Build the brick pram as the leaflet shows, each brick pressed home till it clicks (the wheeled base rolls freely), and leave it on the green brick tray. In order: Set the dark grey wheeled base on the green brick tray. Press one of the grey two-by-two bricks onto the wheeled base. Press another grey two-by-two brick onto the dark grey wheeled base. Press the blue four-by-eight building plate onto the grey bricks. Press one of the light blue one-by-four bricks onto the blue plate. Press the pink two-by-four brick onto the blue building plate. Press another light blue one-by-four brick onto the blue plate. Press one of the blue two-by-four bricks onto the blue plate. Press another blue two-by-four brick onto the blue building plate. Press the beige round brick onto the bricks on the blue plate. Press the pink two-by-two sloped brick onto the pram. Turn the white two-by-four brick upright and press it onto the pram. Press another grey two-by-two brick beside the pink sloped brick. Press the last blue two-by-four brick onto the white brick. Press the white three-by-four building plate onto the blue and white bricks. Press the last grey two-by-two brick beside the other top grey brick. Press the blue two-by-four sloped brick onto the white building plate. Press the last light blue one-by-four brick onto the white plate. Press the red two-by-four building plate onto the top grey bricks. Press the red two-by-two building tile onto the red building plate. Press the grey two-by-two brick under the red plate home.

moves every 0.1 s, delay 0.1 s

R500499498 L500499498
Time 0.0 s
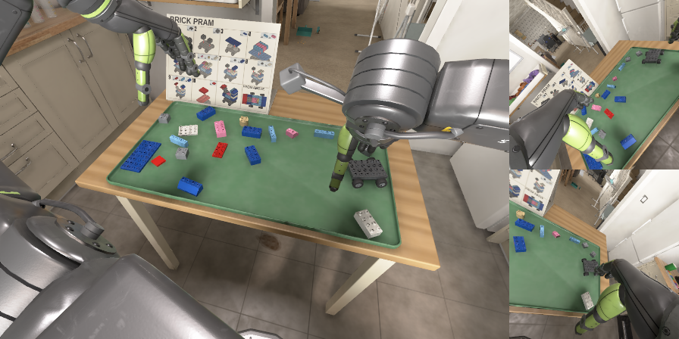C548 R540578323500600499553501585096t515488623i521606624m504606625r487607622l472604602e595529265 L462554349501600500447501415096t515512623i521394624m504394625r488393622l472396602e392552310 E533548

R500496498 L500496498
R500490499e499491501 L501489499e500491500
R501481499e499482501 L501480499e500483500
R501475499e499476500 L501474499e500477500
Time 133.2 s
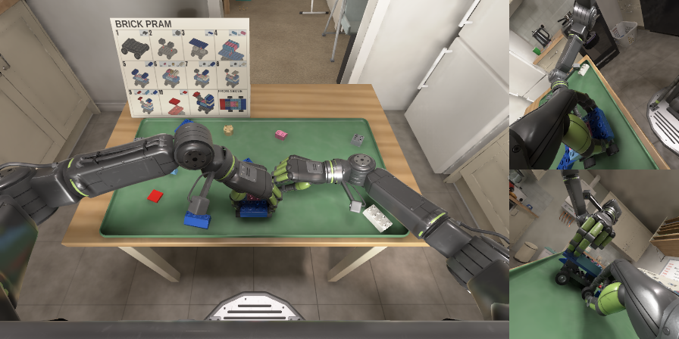C555 R513641333429571500429429500004t515533625i516560626m506544574r490540566l479539560e598608274 L499630314501600500400501501057t516492624i524419626m507419625r490457556l478459551e404587295 E500555

L499508499t502459490i499519496m499519495
L499511500t503456488i498521496m499521494
L499513500t503455488
L499513500
L499511500
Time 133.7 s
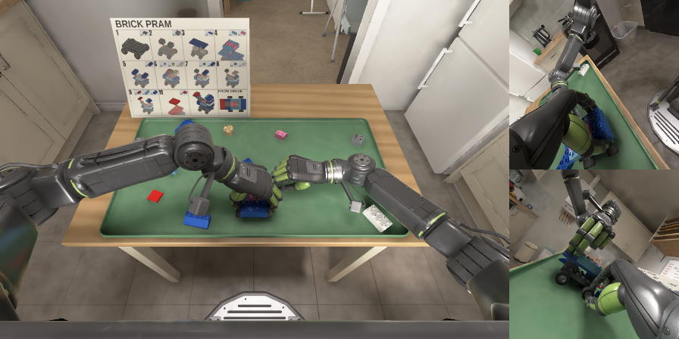C555 R513641334429571500429429500004t515533625i516560625m506544574r490540566l479539560e598608274 L500630314501600500400501501057t516492624i523420625m507420624r490457556l478459551e404587295 E500555

Ri500495499 L498505500
L499500500
L499499500
hold
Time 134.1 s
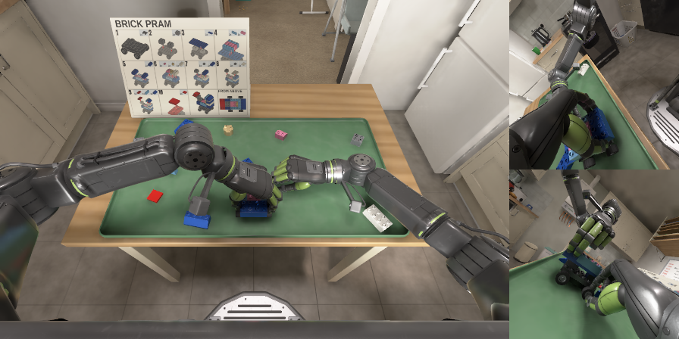C555 R513641333429571500429429500004t515533625i515561626m506544574r490540566l479539560e597608273 L499630314500600500400500501057t516492624i523420625m507420624r490457556l478459551e404587294 E500555

hold
hold
Ri501494498
hold
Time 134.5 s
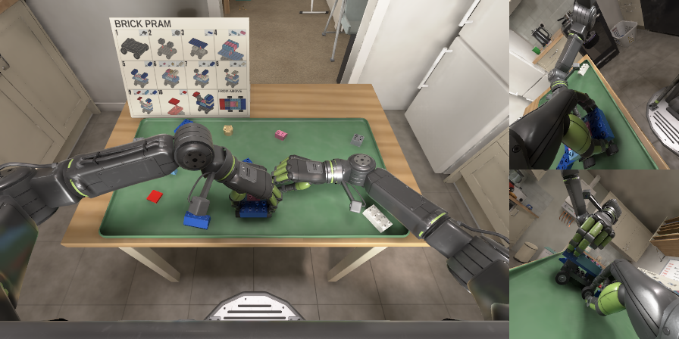C555 R513641333429571500429429500004t515533625i515561626m506544574r490540566l479539560e597608273 L499630314500600500400500500057t516492624i523419625m507420624r490457556l478459551e403587294 E500555

hold
Lt501476497i499511499m499511498
Lt500501500i500501500m500501500
Lt500502500i500498500m500498500
Lt500504500i500496500m500496500
Lt500509499i500490500m500490500r500501502l500501501
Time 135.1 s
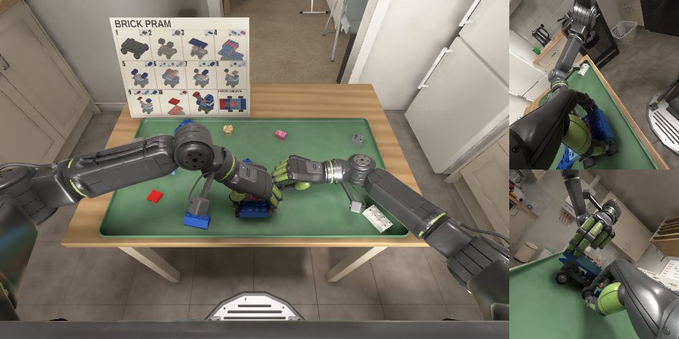C555 R513641333429571500429429500004t515533625i515561625m506544574r490540566l479539560e597608273 L499630314501600500400501500062t516494624i524417625m507418625r490457556l478459551e403587294 E500555

Lt500507500i500489500m500488500r500503503l501502505
Lt500503500i500494500m500494500r500502506l500501504
Lt500498500i500499500r500501504l500501503
R500501498 L500496499t500497500l500500502
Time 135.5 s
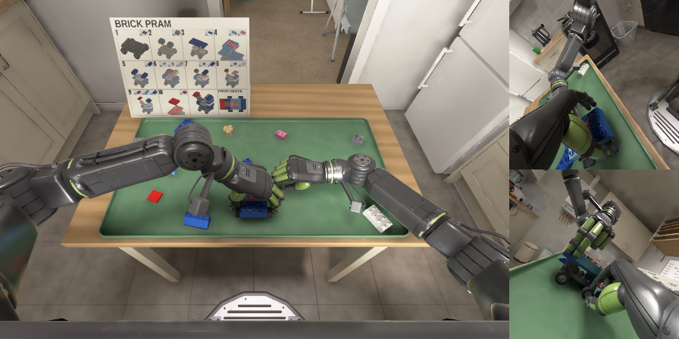C555 R513641333429571500429429500004t515533625i516560625m506544574r490540566l479539560e597608273 L499630314501600500400501500078t515501624i524407625m507407625r490460560l478460555e403587294 E500555

R500498498 L500489499r500500502
R503494499 L495484506500499500500r500500502l501500502
R506492499e508493501 L487481517500496500500r500500502
R507489499i500498500 L477485529500492500500r500500502l500500502
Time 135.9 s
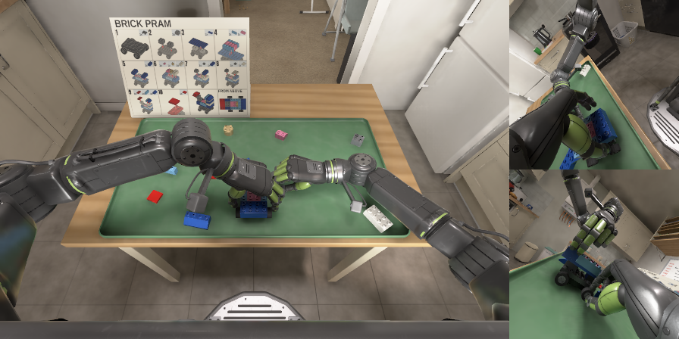C555 R514640333430571500429430500002t515533625i516556624m506544574r490540566l479539560e600606273 L498625316501600500400501499075t515499624i523408625m507408625r490460563l478461557e402584295 E500555

R503487498i499504501 L470492539500488500500r500500502l500500502
R500488489500504500500i499505501 L466498544500485500500r500500502
R499492475500510500500 L465499546500483501500r500500502
R499496463501514500500 L465499545500481501500
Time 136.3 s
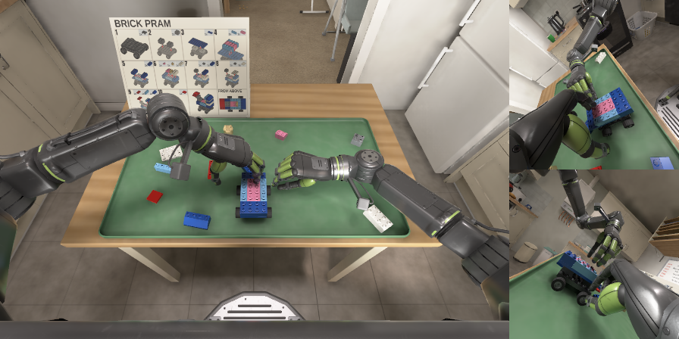C556 R515635330430571503429430503003t515533625i516559625m506544574r490540566l479539560e606604266 L485622333501600499402501480075t515499624i523408625m507408625r490460565l478461559e396581291 E500555

R499498460501515500500 L466499544501480500500
R499500467500513500500e517495466 L467499544501480500500e495493499
R499504481500508500500e508498480 L466500545500480501500
R499506492e501502491 L466500546500479501500
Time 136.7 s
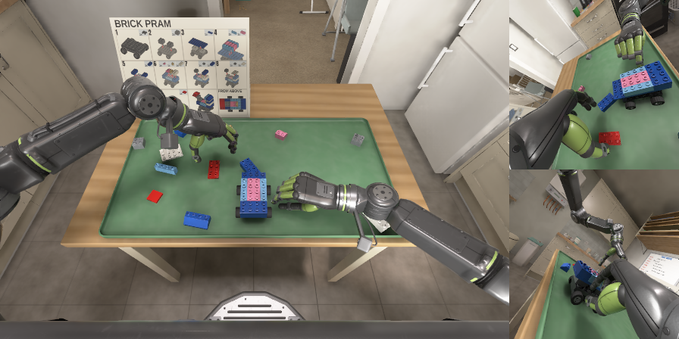C555 R515635316433572517430430517004t515533625i516560625m506544574r490540566l479539560e613602252 L469622353500600500412500452075t515499624i523408625m507408625r490460566l478461559e394578292 E500555

R499503497500501501500e499502497 L467500546501479500500
Re499501499 L467500545501480500500
L466499544501481501500
L466498545501482501500
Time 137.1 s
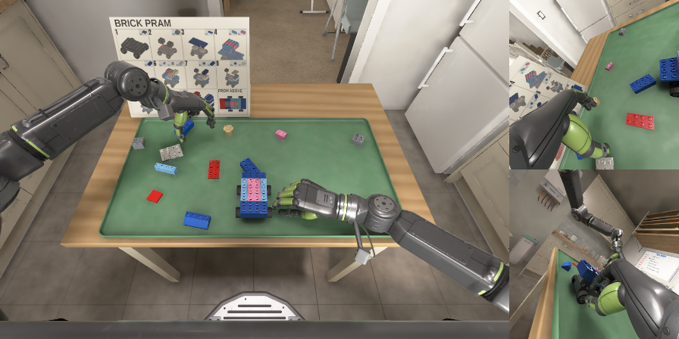C555 R515637315432571518431430518004t515533625i516560625m506544574r490540566l479539560e613603250 L454623373500600499431500428075t515499624i523408625m507408625r490460566l478461559e396576294 E500555

L466499546501483501500
L471507540501485501500
L480519528501488500500
L489524515501492500500
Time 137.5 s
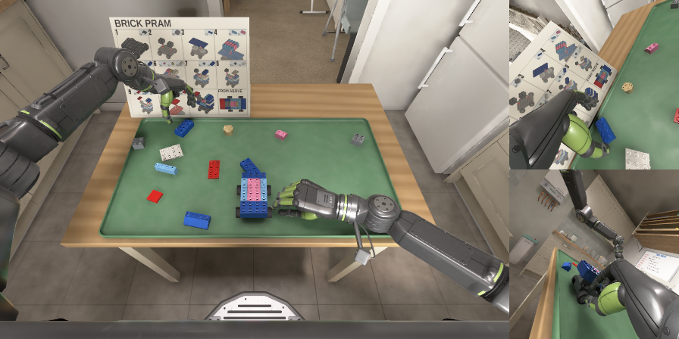C555 R515637315432571518431430518004t515533625i516560625m506544574r490540566l479539560e613603250 L441625391500600499450499413075t515499624i523408625m507408625r490460566l478461559e404576300 E500555

L496521505501496501500
L500513500
L501505498
L500500498500500500500
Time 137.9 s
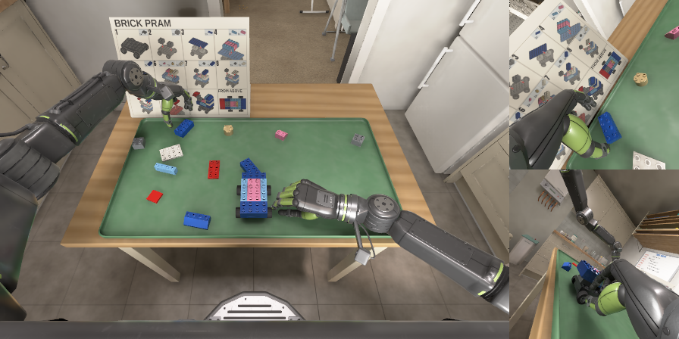C555 R515637314432571518431430518004t515533625i516560625m506544574r490540566l479539560e613603250 L439633394499600500455500411075t515499624i523408625m507408625r490460566l478461559e406578300 E500555

hold
hold
hold
hold
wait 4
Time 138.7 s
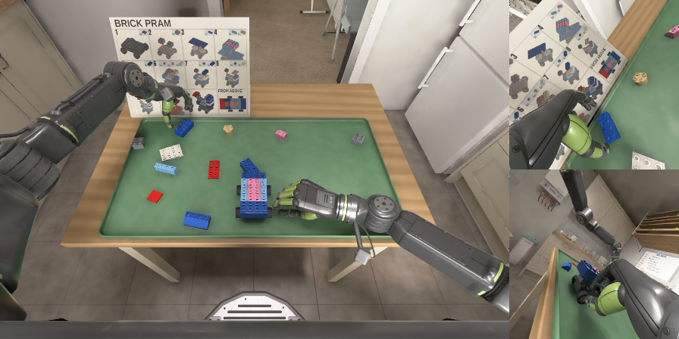C555 R515637315432571518431430518004t515533625i516560625m506544574r490540566l479539560e613603250 L439633393499600500455500411075t515499624i523408625m507408625r490460566l478461559e406578300 E500555

hold
L503498503502499499500t500495500i500501500m500502500
L506499508504499498500t500485500i500506500m500507500r500500498l501500499
L509500515508500496500t500493500i500502500m500503500r500500499l501500500
L511501518511500495500t499501500i500502500r500500501l500500501
L508505513509499496500r500500501
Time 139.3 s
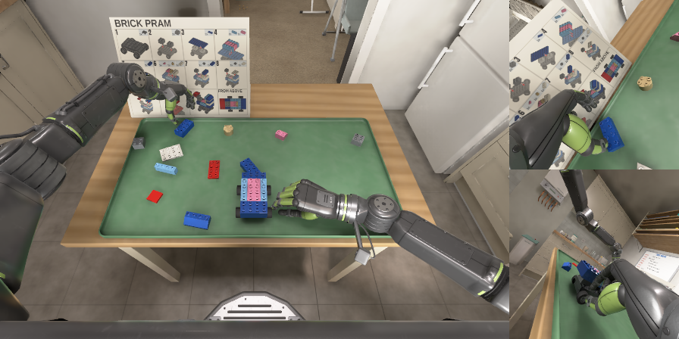C555 R515637315432571518431430518004t515533625i516560625m506544574r490540566l479539560e613603250 L442633399504600508455509411062t515489624i523411625m507413625r490460565l479461559e410581301 E500555

L503508505506499497500
L501510500t500502500
L500509499
L500507499
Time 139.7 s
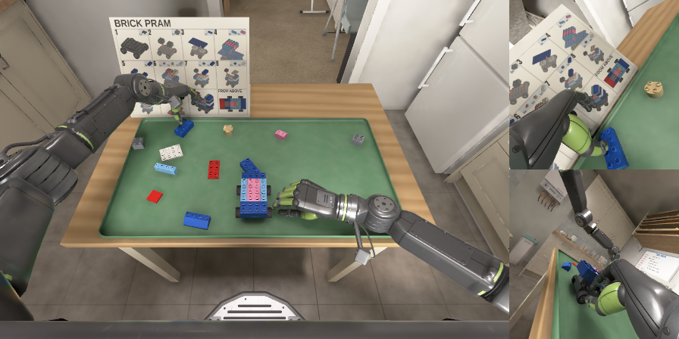C555 R515637315432571518431430518004t515533625i516560625m506544574r490540566l479539560e613603250 L443637402507599515457517411067t515494624i523412625m507412625r490460566l478461560e412583301 E500555

L499505498
L499502497
L496501494
L494501491
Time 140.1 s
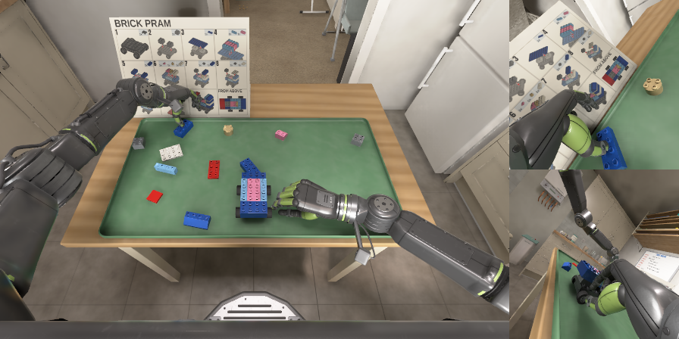C555 R515637315432571518431430518004t515533625i516560625m506544574r490540566l479539560e613603250 L443639401507599516457517411067t515493624i523412625m507412625r490460566l478461560e411584300 E500555

L492501489e487499493
L492501489t500503501
L492501490
L494501491t500504500
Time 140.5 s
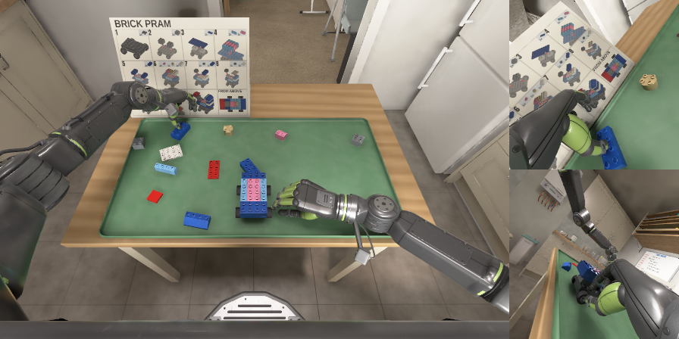C555 R515637315432571518431430518004t515533625i516560625m506544574r490540566l479539560e613603251 L440639398507599516457517411066t515493625i523412625m507412625r490460566l478461560e406584297 E500555

L495501493
L497498495
L498493497t500504500
L499488499t500502500
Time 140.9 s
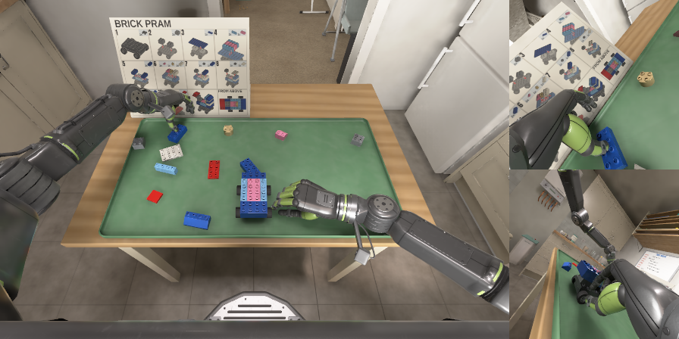C555 R515637315432571518431430518004t515533625i516560625m506544574r490540566l479539560e613603250 L439638396507599515457517411069t515496624i523412625m507412625r490460566l478461560e403584296 E500555

L500486499t500499500
L500490498
L500495499t500498500
hold
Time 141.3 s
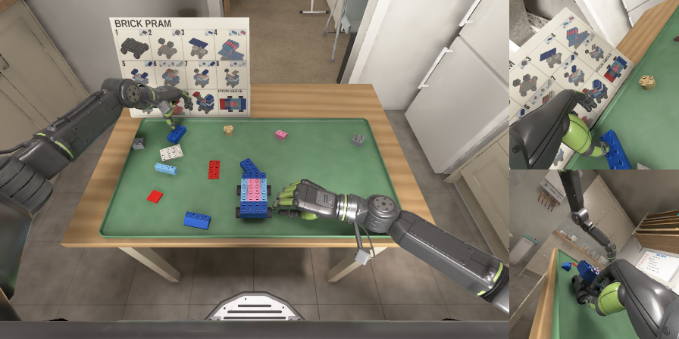C555 R515637315432571518431430518004t515533625i516560625m506544574r490540566l479539560e613603250 L439634396507599515457517411069t515496624i523412625m507412625r490460566l478461560e402583296 E500555

hold
L499495497499500501500t500503500i500497500m500497500
L497492493497500502500
L494494486493501504500
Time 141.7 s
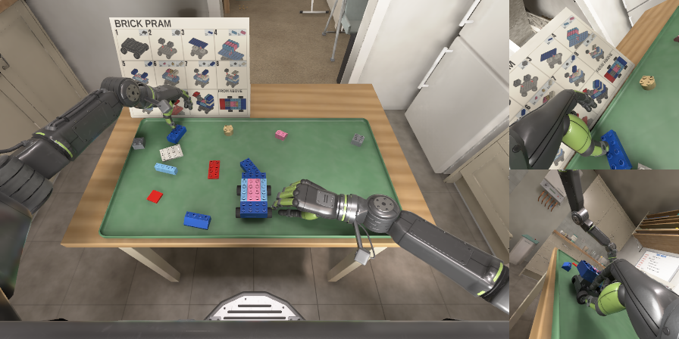C555 R515637315432571518431430518004t515533625i516560625m506544574r490540566l479539560e613603250 L438633395506599514457515411071t515496625i524410625m507410625r490460566l478461560e402582295 E500555

L492498481490501505500
L492499482491500505500
L494499487493500503500
L497499493
